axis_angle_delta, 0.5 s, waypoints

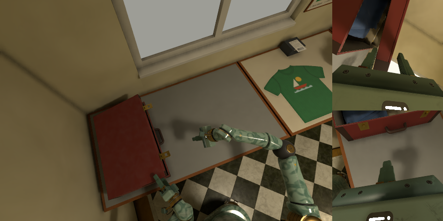R 703 -96 171, 39 50 -77, 91 -34 24, 0. L 637 190 197, 97 12 -19, 15 28 95, 55. Base. Camera 560 114 1110, 38 -16 -91, -53 -84 -7

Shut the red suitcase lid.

right position: 0.0 0.0 0.0; rotation: -0.95 0.31 -0.05 0.6; gripper: 0.0
left position: -0.6 -1.3 -4.8; rotation: 0.96 -0.24 -0.12 8.9; gripper: 5.4
base: 0.0 0.0 0.0
